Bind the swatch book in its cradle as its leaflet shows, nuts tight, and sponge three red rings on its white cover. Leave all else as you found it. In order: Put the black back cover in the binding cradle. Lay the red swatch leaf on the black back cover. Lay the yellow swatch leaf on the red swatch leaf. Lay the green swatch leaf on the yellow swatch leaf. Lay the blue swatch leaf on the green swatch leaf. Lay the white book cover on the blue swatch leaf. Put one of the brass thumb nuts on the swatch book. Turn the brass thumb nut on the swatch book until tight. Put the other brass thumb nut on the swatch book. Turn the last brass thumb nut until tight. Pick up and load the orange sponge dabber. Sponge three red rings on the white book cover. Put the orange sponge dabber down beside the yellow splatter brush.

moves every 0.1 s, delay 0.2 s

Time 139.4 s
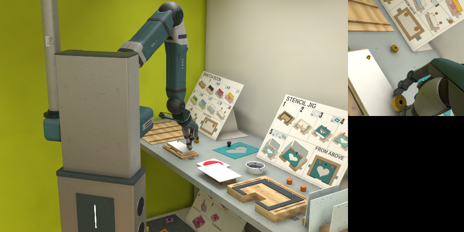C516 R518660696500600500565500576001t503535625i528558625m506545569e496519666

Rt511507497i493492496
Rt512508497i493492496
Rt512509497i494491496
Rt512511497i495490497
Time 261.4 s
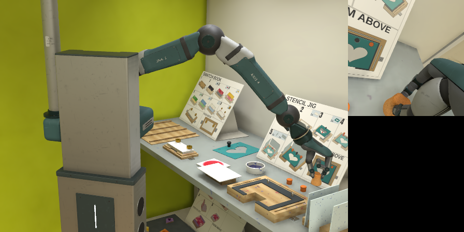C516 R617647592501600500599499484003t515533624i516560625m507544566e526530604

R459501535500495501500i500496499
R459501536500494501500
R460500536500494501500
R459500536500493501500m499500501
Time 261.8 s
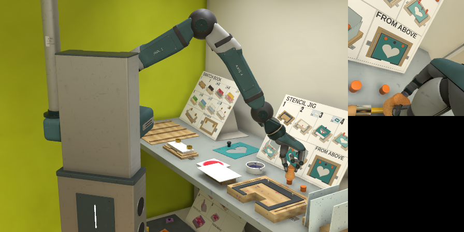C516 R599647606501600500600499492005t515532625i515560626m507544570e520520610

R459501536500493501500
R459501536500493501500m500500501
R460500536500492501500i501497500m500500501
R459500537500491501500
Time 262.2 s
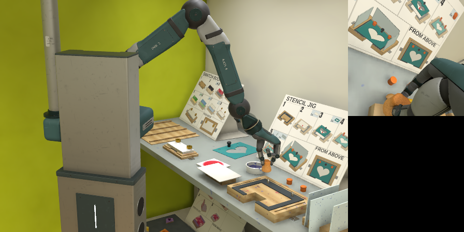C516 R581647621501600500600499502004t515532625i516560626m506544571e515514617

R459501537500491500500m500500501
R460501536500490500500i500495499
R459501536500489501500m500500501
R459500537500489501500
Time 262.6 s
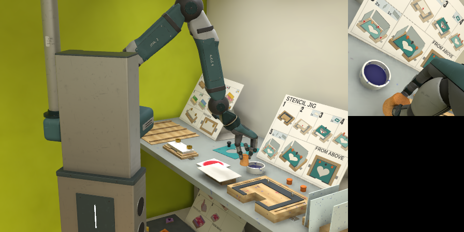C516 R563648636501600500599499516005t515532625i516561627m506543572e510510625

R460500537501488501500
R461500535501488500500
R468500529501490500500
R477500522500492501500
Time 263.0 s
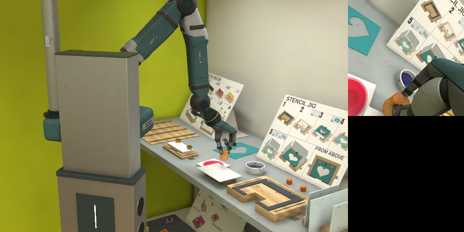C516 R546648651500600500594500533004t515532625i515560627m506543573e505508635

R488501512
R496500505
R499500503
hold
